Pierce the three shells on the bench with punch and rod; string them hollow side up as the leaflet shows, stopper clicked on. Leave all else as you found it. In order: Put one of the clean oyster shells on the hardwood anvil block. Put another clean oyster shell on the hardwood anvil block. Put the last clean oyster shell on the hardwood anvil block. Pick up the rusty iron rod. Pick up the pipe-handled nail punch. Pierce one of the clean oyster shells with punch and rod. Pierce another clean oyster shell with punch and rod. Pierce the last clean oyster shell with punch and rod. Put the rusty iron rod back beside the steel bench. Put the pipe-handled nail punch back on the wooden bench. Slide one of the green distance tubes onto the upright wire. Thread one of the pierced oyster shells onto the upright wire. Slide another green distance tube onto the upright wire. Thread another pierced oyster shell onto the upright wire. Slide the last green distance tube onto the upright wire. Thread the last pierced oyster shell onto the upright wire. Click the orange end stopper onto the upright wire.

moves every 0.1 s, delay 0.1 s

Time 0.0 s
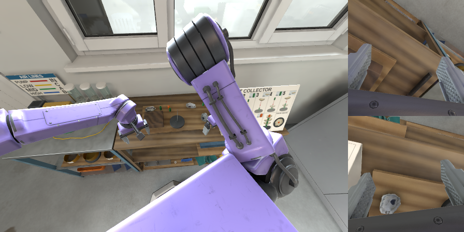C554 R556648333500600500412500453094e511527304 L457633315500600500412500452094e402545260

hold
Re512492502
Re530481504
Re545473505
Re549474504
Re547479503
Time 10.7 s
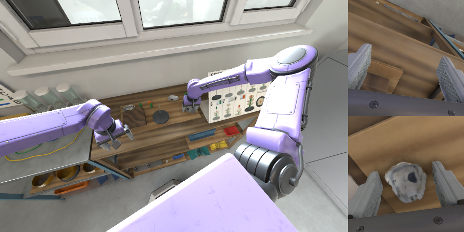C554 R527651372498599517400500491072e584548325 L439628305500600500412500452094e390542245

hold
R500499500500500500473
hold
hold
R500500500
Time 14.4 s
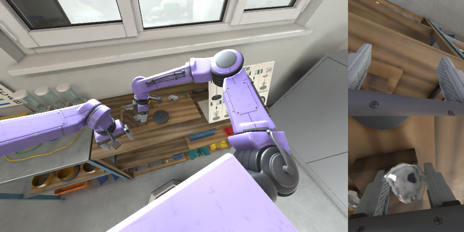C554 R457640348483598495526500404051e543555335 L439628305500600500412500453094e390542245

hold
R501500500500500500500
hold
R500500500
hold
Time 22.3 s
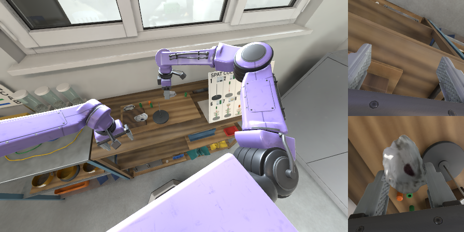C554 R489619377500600500504500400052e557546333 L439628305500600500412500452094e390542245

R457461474500495499500e470482493
R452472470500494500500e465486493
R449481468500494500500e462490492
R447492467500494500500e459496492
R447501467500494500500e457501492
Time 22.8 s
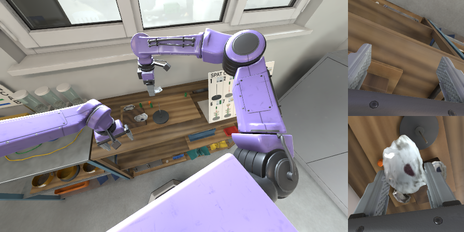C554 R468605364501600500512500401052e542540329 L439628305500600500412500452094e390542245

R447511467500494501500e457506492
R449518468500495501500e458511492
R452528470500495501500
R457536473500495501500
R461545476500496501500
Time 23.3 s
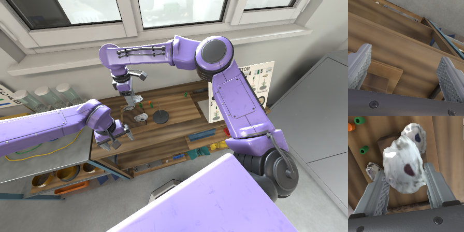C554 R445612350501600500521500402052e522546326 L439628305500600500412500452094e390542245

R466549479500496501500
R470551482
R475549485501497501500e475532493
R484543490
R492534496
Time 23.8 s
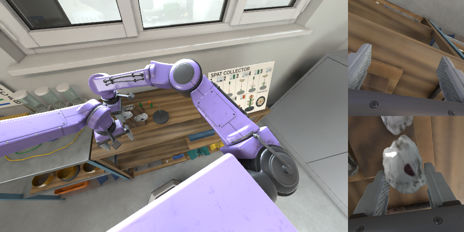C554 R430633341501600500526499404052e508559322 L439628305500600500412500452094e390542245

R498520500
R501509501500500500511
hold
hold
R500500500
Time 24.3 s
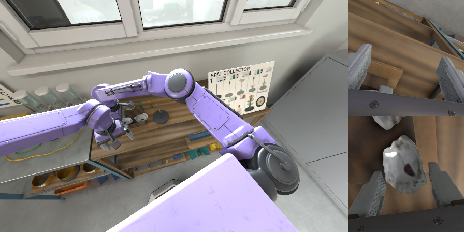C554 R429640341500600500527500404063e507562322 L439628305500600500412500452094e390542245

hold
hold
R500486503501505502500 L483499491
R500474508501510503500 L466499481
R500471515502519505500 L453498474
R500479519502525507500 L455499473
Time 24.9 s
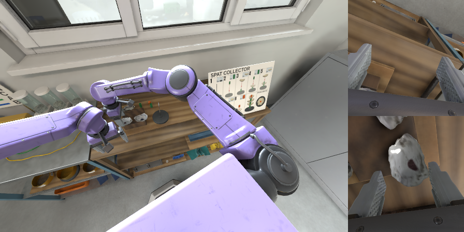C554 R429634343497600502516502401063e509557322 L429628300500600500412500453094e384542236

R500486523503530508500 L469499482
R500489526503531509525e509490504
R500492526503532509500e508492503
R501496525503531509527
R501499525504531509500
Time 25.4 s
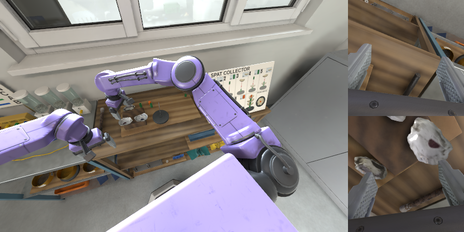C554 R429629353488599509472505404090e512553323 L422628296500600500412500453094e381543228

R501501525504531509500
R501505525504531509500
R501507525503531509500 L500500500
R501509525503531509500
R501509523503529508500e493503496
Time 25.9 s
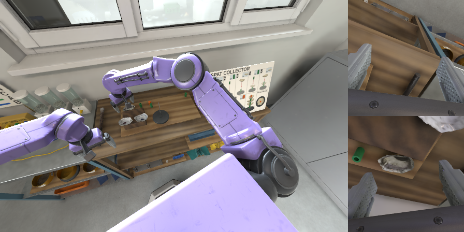C554 R430631366482595524425502433090e512550322 L422628296500600500412500452094e381543229

R501506516503520505500e494503497
Re498502499
R500500502501502501500
hold
hold
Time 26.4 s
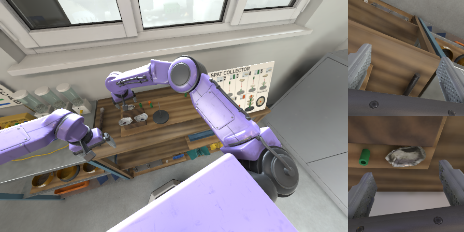C554 R430633370482594529415500448090e511551321 L422628296500600500412500452094e381543229

R496513507
R493527513500499500500
R492537515
R494535512500499500500
R496531506500499500500
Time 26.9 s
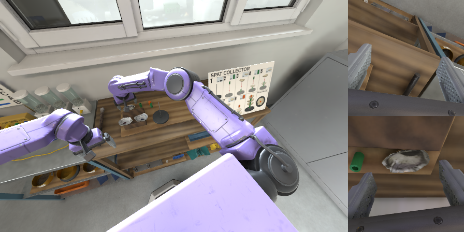C554 R428644374482594529415500447090e507562321 L422628296500600500412500452094e381543228

R499525502
R499516500
hold
hold
hold
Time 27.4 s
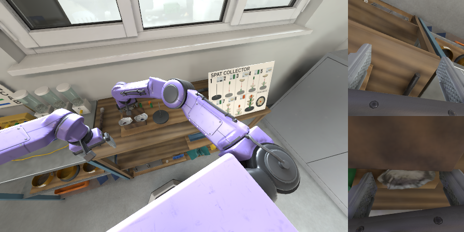C554 R427650375482594529415500447090e505568321 L422628296500600500412500452094e381543229

R501500500500500500483
hold
hold
R500500500
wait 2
R500487500
R500474500
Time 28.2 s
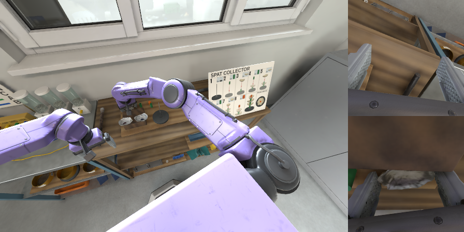C554 R427650375482594529415500447077e505567321 L422628296500600500412500452094e381543229

R500463500
R501464498500501500500
R506469492500505500500e509473501
R512478485500510500500
R518488479499515500500
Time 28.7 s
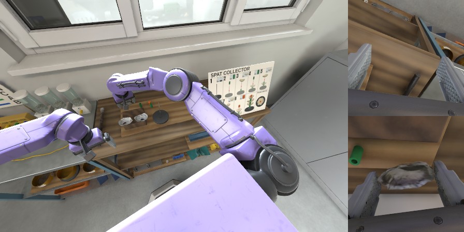C554 R428636374483594530414500450077e509555321 L422628296500600500412500452094e381543229

R521495475499518499500
R522501474499519499500
R521505475500518499500
R515512483500512500500
R508517492500506500500
